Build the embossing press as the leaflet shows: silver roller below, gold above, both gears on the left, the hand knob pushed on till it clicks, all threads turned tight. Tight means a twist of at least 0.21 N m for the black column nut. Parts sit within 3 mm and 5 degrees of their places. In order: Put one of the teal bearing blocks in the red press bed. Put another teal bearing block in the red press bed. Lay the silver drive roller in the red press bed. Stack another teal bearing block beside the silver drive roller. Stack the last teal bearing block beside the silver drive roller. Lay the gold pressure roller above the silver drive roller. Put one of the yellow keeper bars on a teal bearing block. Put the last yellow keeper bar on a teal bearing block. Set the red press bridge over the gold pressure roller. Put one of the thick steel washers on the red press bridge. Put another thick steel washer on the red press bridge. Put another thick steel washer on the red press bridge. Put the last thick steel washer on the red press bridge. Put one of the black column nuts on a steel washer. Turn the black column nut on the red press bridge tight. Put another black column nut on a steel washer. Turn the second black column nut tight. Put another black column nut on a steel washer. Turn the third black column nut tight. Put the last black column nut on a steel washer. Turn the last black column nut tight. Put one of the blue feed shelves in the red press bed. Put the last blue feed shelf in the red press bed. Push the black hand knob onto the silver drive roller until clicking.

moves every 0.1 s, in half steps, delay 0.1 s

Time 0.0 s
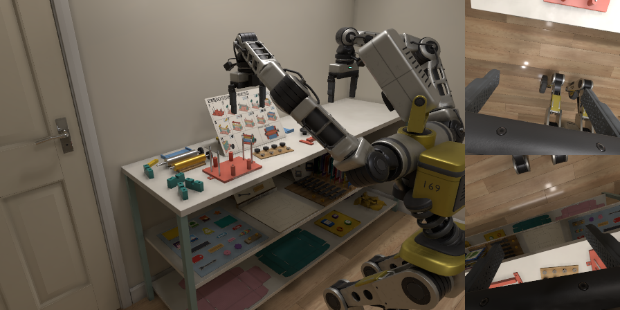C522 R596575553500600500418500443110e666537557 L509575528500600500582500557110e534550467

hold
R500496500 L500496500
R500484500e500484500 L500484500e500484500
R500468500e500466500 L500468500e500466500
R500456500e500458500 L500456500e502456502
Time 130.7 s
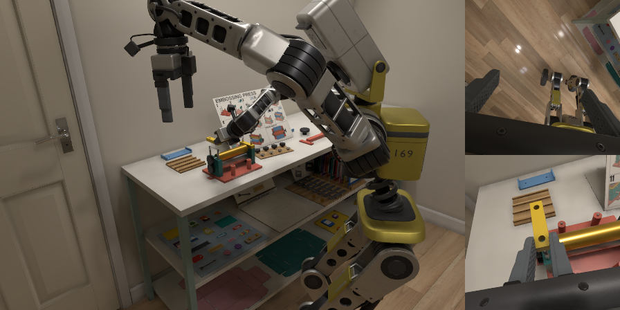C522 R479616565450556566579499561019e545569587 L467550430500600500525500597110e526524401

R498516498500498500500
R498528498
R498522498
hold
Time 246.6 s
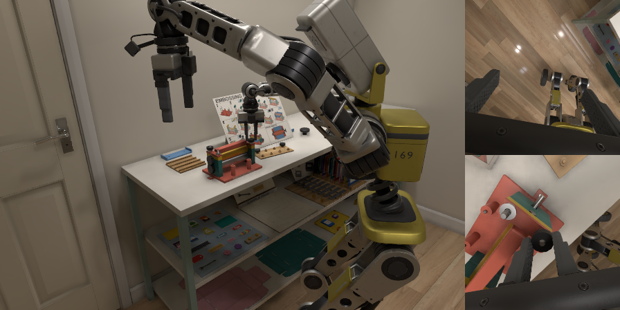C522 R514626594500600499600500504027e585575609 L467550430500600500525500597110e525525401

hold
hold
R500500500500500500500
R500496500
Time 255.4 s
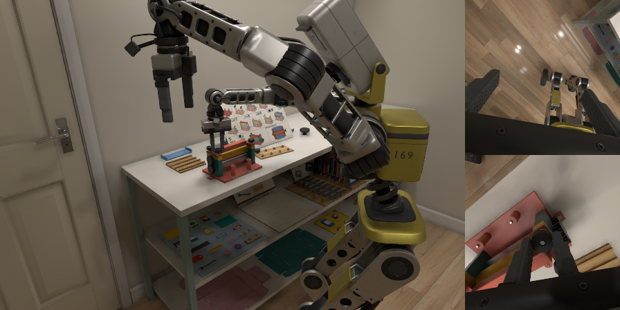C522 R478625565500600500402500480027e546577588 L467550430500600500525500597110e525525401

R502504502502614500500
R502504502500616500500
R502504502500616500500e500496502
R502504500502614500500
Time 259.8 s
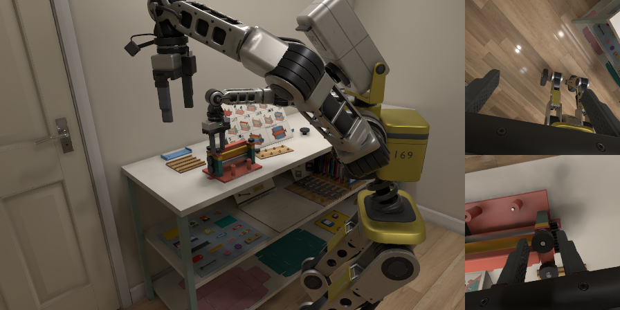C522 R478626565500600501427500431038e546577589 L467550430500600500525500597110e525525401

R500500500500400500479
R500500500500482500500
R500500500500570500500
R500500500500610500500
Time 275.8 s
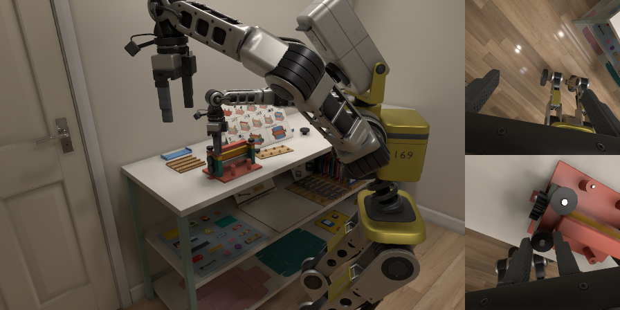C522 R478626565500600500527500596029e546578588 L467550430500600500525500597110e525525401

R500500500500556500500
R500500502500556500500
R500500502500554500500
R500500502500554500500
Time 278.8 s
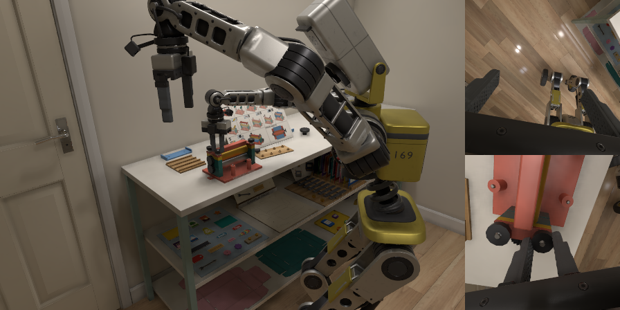C522 R478626565500600501590500456027e546579588 L467550430500600500525500597110e525525401

hold
hold
R500500500500504500512
hold
hold
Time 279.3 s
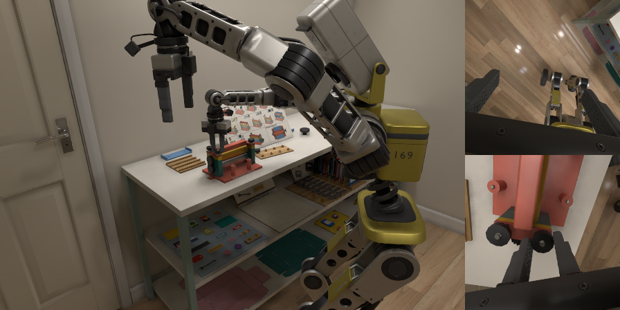C522 R478626565500600501589500455039e546579588 L467550430500600500525500597110e525525401

hold
R500488500500500500500
R502468502500496500500
R513454522500486500500
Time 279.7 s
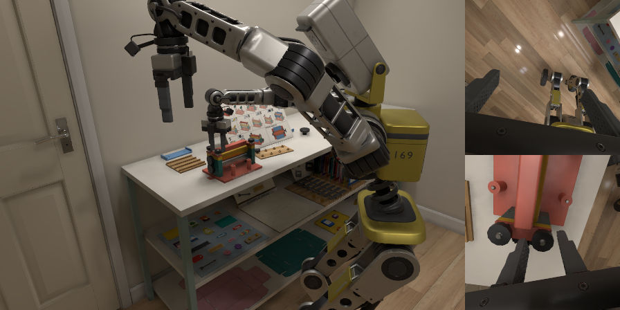C522 R478625565500600501589500454039e546579588 L467550430500600500525500597110e525525401

R533456556500474500500
R552468587500462500500
R562484602500454500500
R565494607500448500500
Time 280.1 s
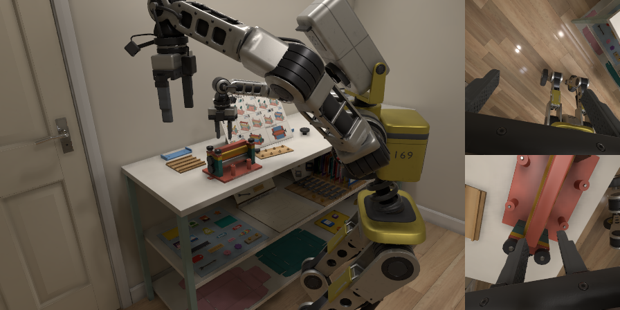C522 R487616579500600501597500476039e553575595 L467550430500600500525500597110e525525401

R567498609500442500500
R567506609500440498500
R565516609500440498500
R562534604500442500500
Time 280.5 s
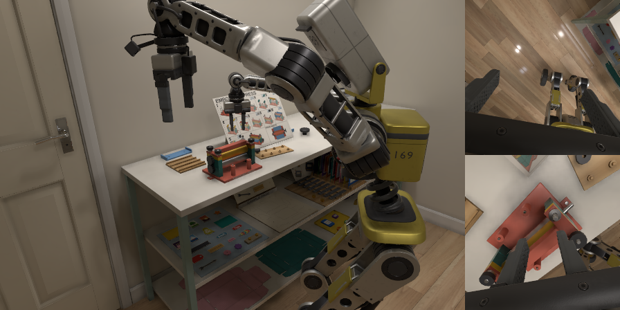C522 R501617604500600500598500520039e570576604 L467550430500600500525500597110e525525401

R559554596500444500500
R552570585500446500500
R545582574500452500500
R535578559502464500500
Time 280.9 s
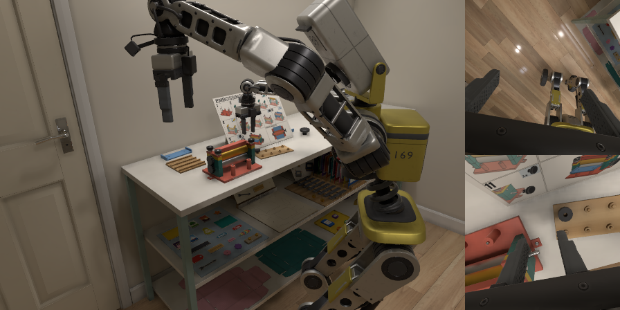C522 R513629624500600500582501558039e583579608 L467550430500600500525500597110e525525401

R525558541502478500500
R513534522502488500500
R505514509500494500500
hold
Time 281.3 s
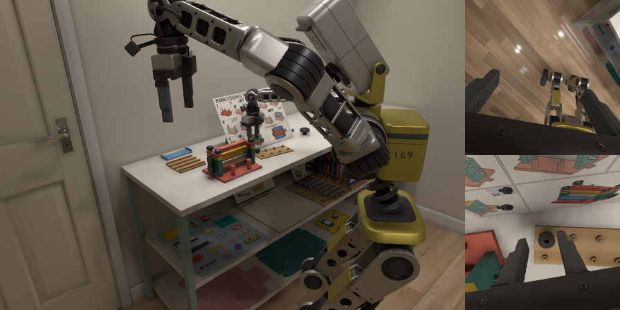C522 R518641632500600500572500570039e586582609 L467550430500600500525500597110e525525401

hold
R507510489500502500500
R516524482
R519536480500504500500
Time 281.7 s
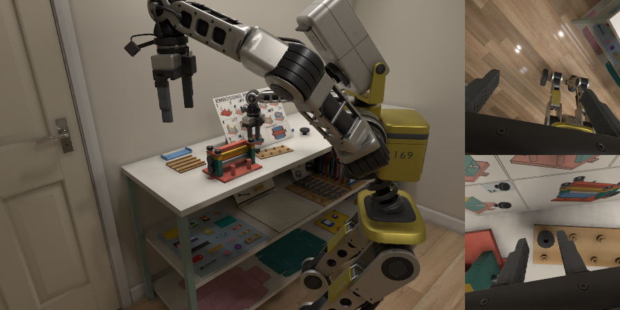C522 R519642630500600500572500569039e587583609 L467550430500600500525500597110e525525401

R516540482
R509538489
R504530497
R502516500
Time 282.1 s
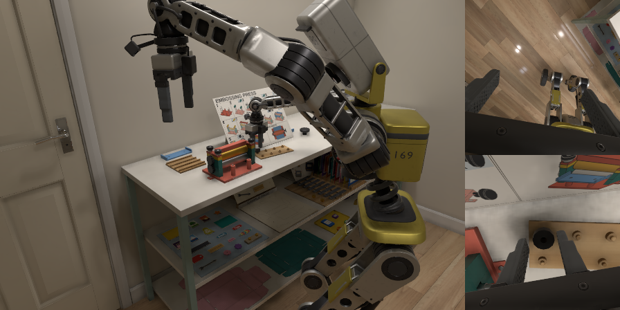C522 R522651628500600500573500568039e591584610 L467550430500600500525500597110e525525401

hold
hold
R500500500502500500477
hold
R500500500
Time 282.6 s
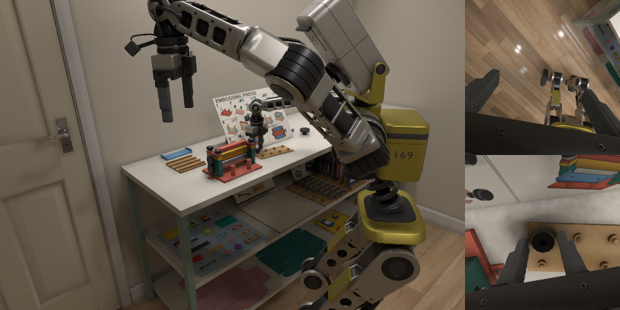C522 R522652628500600500573500568028e591585609 L467550430500600500525500597110e525525401

hold
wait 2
R500482500498498500500
R498464500498490500500
R498456498500466500500
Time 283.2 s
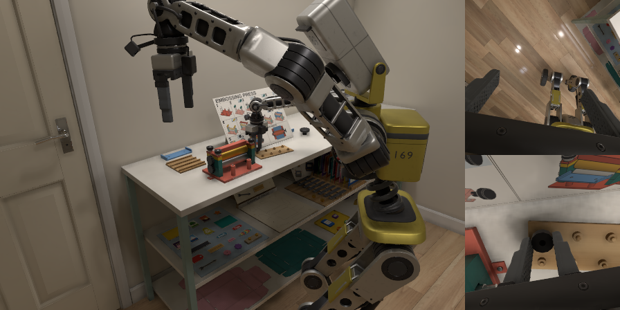C522 R522649628500600500572500569028e591584610 L467550430500600500525500597110e525525401

R497456496500444500500
R493458491500432500500e496486501
R489462489500428500500e492484501
R488464486500428500500
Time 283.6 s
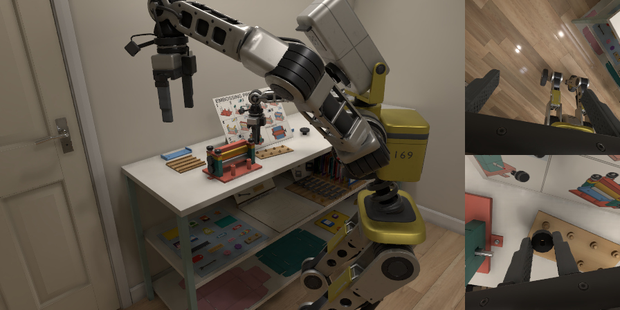C522 R521640626500600500536500593028e592582610 L467550430500600500525500597110e525525401

R490468487500428500500
R490472487500426500500
R488472486500426500500
R488472484500428500500
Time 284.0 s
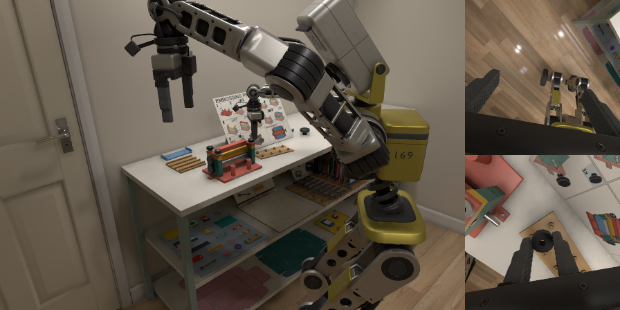C522 R518633623499600500481500598028e590580610 L467550430500600500525500597110e525525401

R490474485500428500500
R488474484500428500500
R486476484500428500500
R486478484500426500500
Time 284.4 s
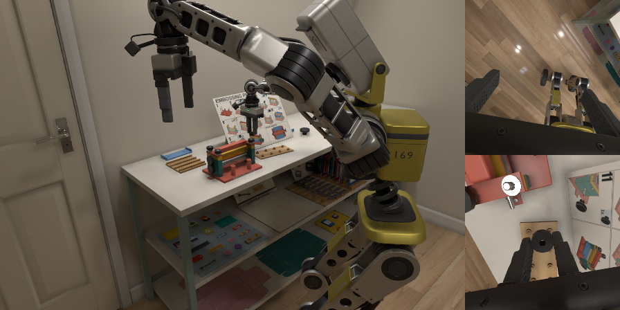C522 R516627620499600500432500573028e588579609 L467550430500600500525500597110e525525401

R484478482500426500500
R483480478500428500500
R481482475500428500500
R479484475500426500500e478492497
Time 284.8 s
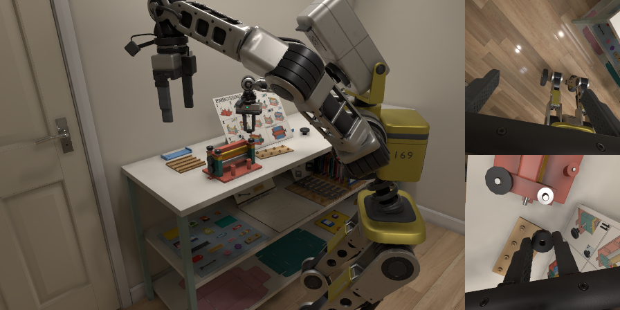C522 R512622615499600500403500526028e584578609 L467550430500600500525500597110e525525401

R479486473500428500500e478492497
R476490469500430500500e477494493
R474494469500434500500e475498491
R477498473500448500500e477498493
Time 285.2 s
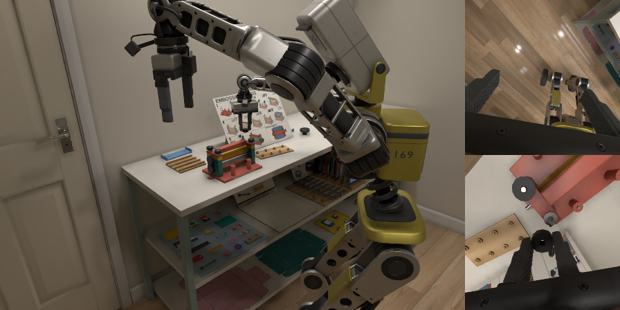C522 R507619609500600500404500472028e579577608 L467550430500600500525500597110e525525401

R484498480500464500500
R493498489500482500500
hold
hold
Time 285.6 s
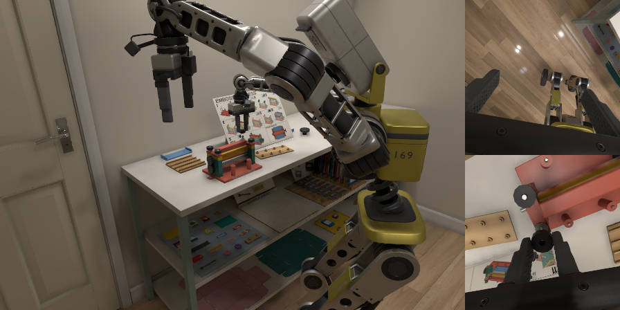C522 R505619605500600500413500451028e576577607 L467550430500600500525500597110e525525401

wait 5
R502504500
R502508500500498500500
R502510498
R500512498
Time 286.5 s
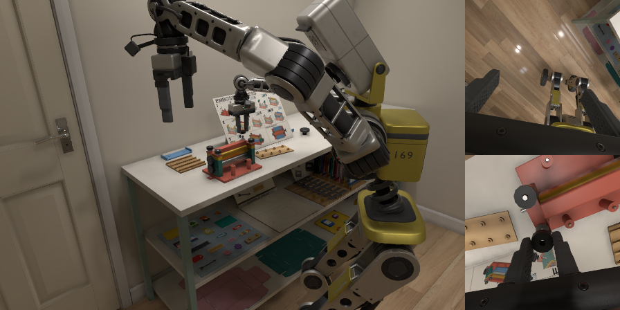C522 R505620605500600500413500450028e576577607 L467550430500600500525500597110e525525401

R500512500
R500510500
R500510500
R500512500
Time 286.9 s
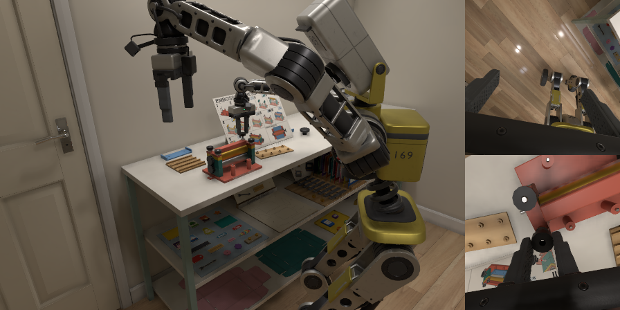C522 R505622605500600500413500450028e576578607 L467550430500600500525500597110e525525401

R500512500
R500510500
R500508500
hold
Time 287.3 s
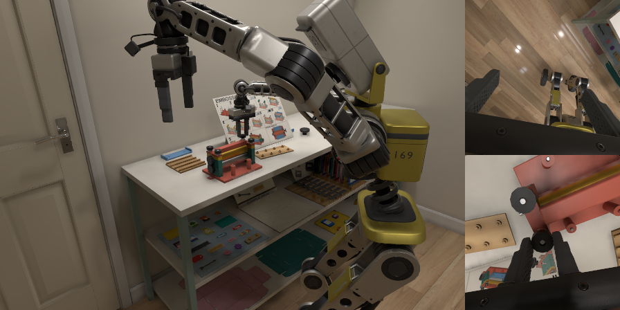C522 R505625605500600500413500450028e576578607 L467550430500600500525500597110e525525401

hold
hold
R500504500500548502500
R500504502500596502500
R500504502500612500500
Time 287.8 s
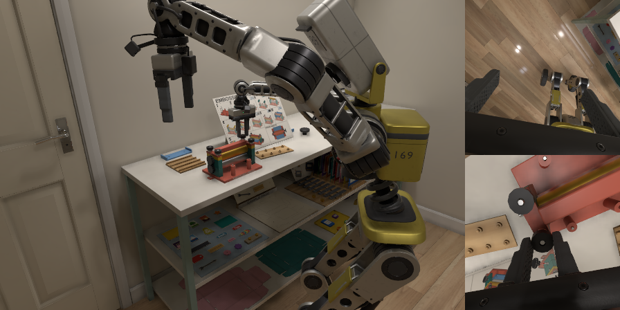C522 R505625605500600500407500463028e577579607 L467550430500600500525500597110e525525401

R500504502500612500500
R500504502500614500500
R500504502500614500500e502494502
R500504502500614500500
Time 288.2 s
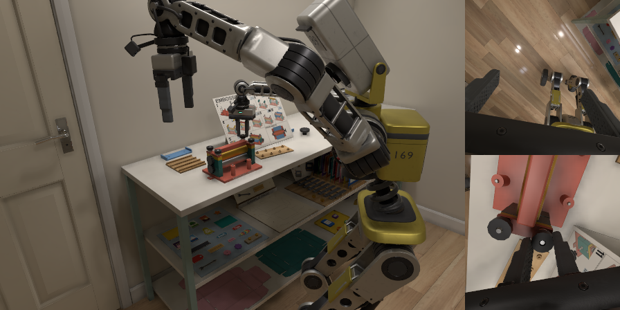C522 R505625605500600500411500545028e577579607 L467550430500600500525500597110e525525401

R502504502500614500500
R502504502500614500500
R502504502500614500500
R502504502500614498500
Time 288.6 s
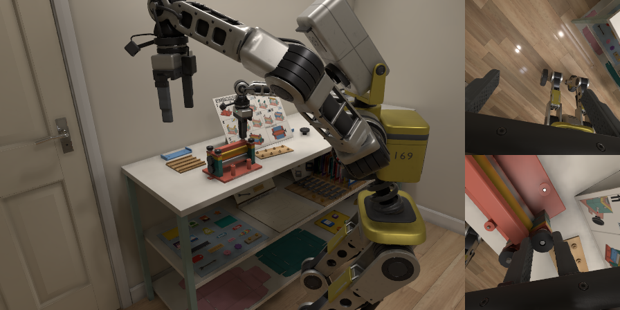C522 R505625605499600500475500597028e577579607 L467550430500600500525500597110e525526401

R502504500498614498500
R502504500500614500500
R502504500500614500500
R502504500498614500500
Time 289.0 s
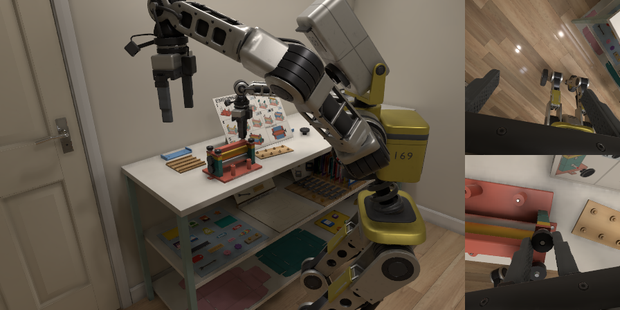C522 R505625605500600500557500582028e576579607 L467550430500600500525500597110e525526401

R502504500498612500500e502498500
R502504500500612500500
R502504500500614500500
R502504500498614500500
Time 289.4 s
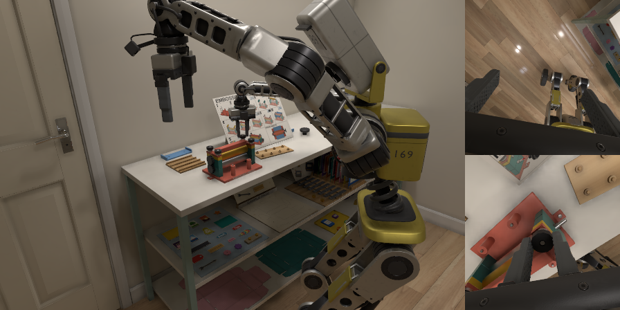C522 R505625605500600500599500511027e577579607 L467550430500600500525500597110e525525401

R502504500498614498500
R502504500498614498500
R502504500498606498500e502498500
R502504500498566500500
